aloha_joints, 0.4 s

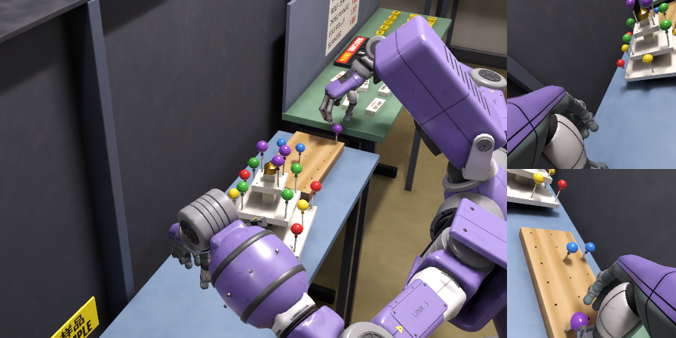R joints 112 82 -67 82 111 -71 -42, 513 -450 113, 0 0 -100, 77 64 0, 28, tips 15 25 125, 23 68 125, 7 68 125, -10 40 67. L joints 144 81 -85 98 110 -78 -20, 489 360 216, 0 0 -100, -77 64 0, 42, tips 15 -18 124, 24 -75 126, 6 -75 126, -10 -41 66. Torso joints 300. Camera 50 1063 980, 36 -75 -55, -90 -44 2
[2.513, 1.411, -1.488, 1.712, 1.915, -1.369, -0.346, 0.43, 0.015, -0.018, 0.124, 0.024, -0.075, 0.126, 0.006, -0.075, 0.126, -0.010, -0.041, 0.066, 1.950, 1.430, -1.174, 1.437, 1.936, -1.245, -0.732, 0.29, 0.015, 0.025, 0.125, 0.023, 0.068, 0.125, 0.007, 0.068, 0.125, -0.010, 0.040, 0.067, 0.300]

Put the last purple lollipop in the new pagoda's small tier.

[2.512, 1.411, -1.488, 1.712, 1.915, -1.369, -0.346, 0.44, 0.015, -0.018, 0.124, 0.024, -0.076, 0.126, 0.006, -0.075, 0.126, -0.010, -0.041, 0.065, 1.898, 1.438, -1.189, 1.443, 1.951, -1.185, -0.760, 0.29, 0.015, 0.027, 0.125, 0.024, 0.067, 0.125, 0.007, 0.067, 0.125, -0.010, 0.039, 0.066, 0.300]
